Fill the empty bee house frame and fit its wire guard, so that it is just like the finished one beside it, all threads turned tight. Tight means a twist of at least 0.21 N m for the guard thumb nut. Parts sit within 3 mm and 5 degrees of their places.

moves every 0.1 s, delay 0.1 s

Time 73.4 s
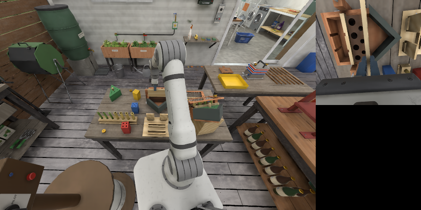C550 R494653420500600500498500400008e511545344 E483550

hold
hold
hold
R499502499
R499504499
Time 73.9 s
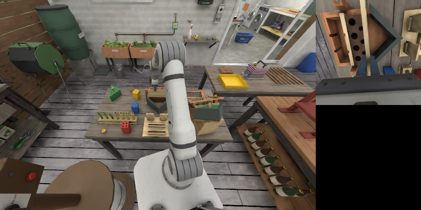C550 R494655421500600500498500400008e511546344 E483550

R500506500
R500508500
R500509500
R500510500
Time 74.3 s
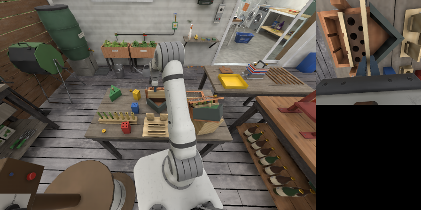C550 R494658421500600500498500400008e510547345 E483550

R500517500
R500525499
R500530499
R500530500
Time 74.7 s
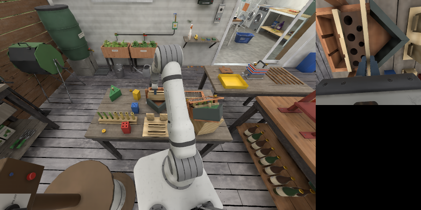C550 R494666420500600500498500400008e510550348 E483550

R501524500
R501517500
R500508500
hold
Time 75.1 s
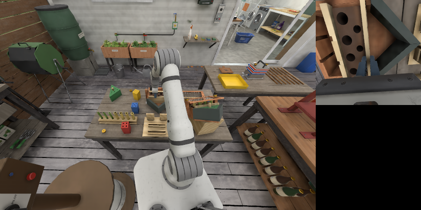C550 R494675421500600500498500400008e509555352 E483550

hold
R500500500500500500510
R500500500500500500508
hold
hold
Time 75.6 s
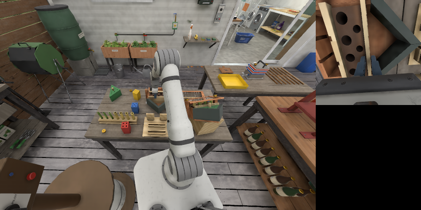C550 R494676421500600500498500400018e509555352 E483550

R500495500
R500489500
R499481496500500500515
R498474490
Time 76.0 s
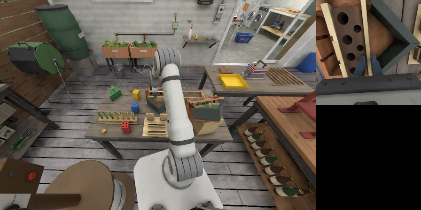C550 R494673420500600500498500400016e509553351 E483550

R496476479
R494487465
R491498456
R489504451
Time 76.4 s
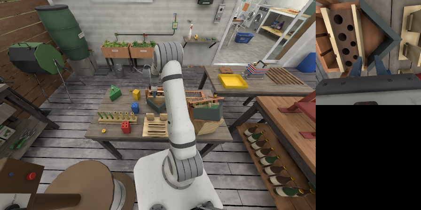C550 R492665412500600500498500400031e509546344 E483550

R489506448
R490507447
R490506449
R490506452
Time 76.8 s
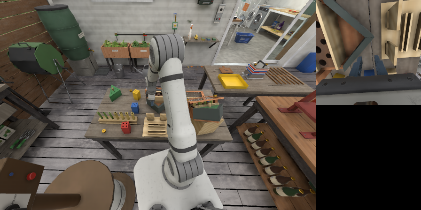C550 R488668391500600501498501400031e506537334 E483550

R492505461
R495503473
R497502485
R499501493
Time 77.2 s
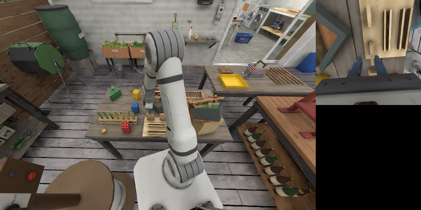C550 R485670374500600501498501400031e504533327 E483550

hold
hold
R500505500
R500511500
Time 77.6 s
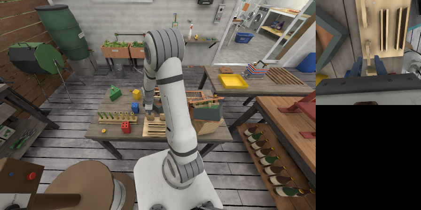C550 R484670372500600500498500400031e504533326 E483550

R500517500
R500519501
R500518500
R500513500
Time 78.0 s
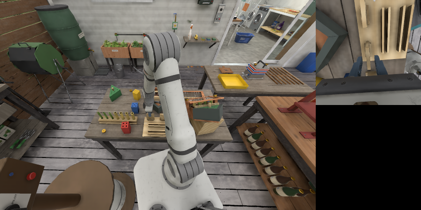C550 R484676372500600500498500400031e502536331 E483550

R500507500
hold
hold
R500499500500500499469
